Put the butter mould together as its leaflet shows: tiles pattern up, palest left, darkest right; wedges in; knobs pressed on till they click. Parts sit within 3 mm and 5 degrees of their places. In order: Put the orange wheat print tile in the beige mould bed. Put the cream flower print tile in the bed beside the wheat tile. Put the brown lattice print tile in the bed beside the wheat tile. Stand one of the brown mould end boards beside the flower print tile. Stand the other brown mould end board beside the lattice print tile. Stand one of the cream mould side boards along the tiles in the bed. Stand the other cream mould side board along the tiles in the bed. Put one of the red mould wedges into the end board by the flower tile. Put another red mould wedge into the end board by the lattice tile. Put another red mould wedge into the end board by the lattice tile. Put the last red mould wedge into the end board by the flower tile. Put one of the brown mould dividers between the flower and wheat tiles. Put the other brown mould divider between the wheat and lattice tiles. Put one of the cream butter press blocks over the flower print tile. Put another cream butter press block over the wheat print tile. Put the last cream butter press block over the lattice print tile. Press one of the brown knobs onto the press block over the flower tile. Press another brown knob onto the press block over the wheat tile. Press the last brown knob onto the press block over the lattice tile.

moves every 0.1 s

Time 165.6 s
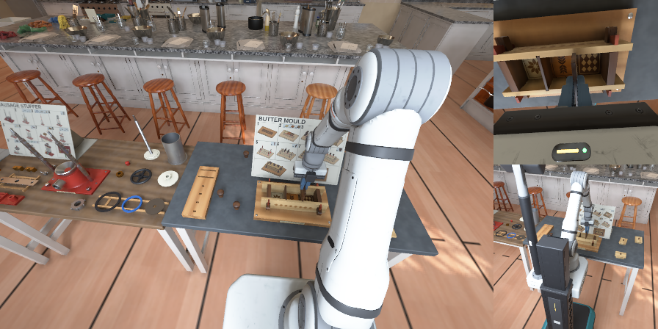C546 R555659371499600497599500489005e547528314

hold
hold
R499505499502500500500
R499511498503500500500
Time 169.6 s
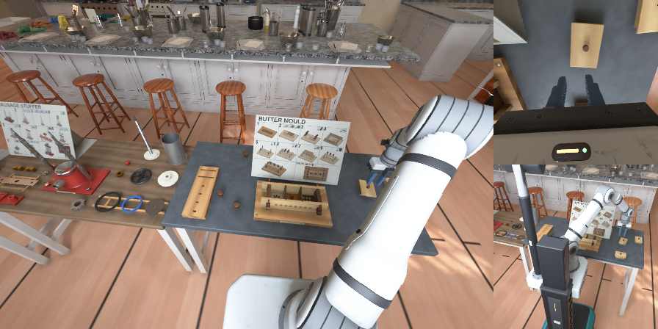C546 R635662381499600500600501490030e588550321

R554500506
R553501506
R553503507
R552507507500499499500
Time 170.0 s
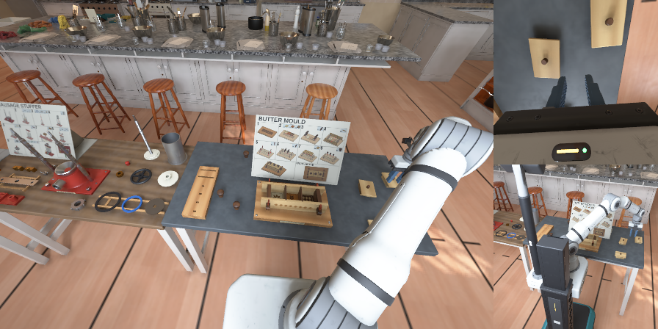C546 R658663384499600500600501490030e601564323

R544516505
R532523504
R517523503
R506518502
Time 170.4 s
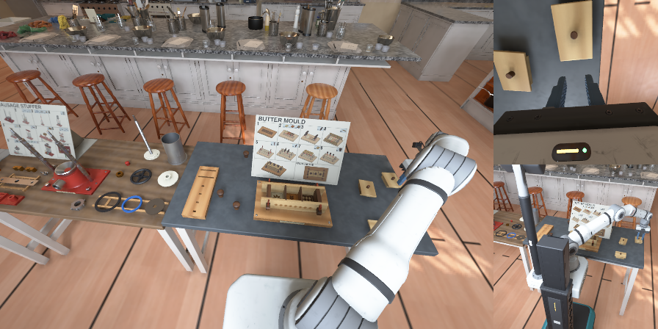C546 R672670386499600500600501491030e609582325

R501509500
hold
hold
hold
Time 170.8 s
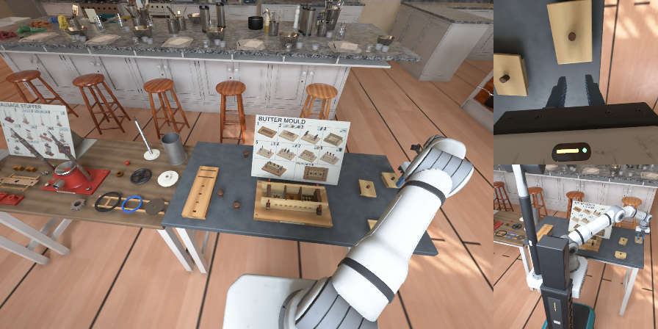C546 R672674386499600500600501491030e609583325

B501500500
B507500500
B517500500
B526500500
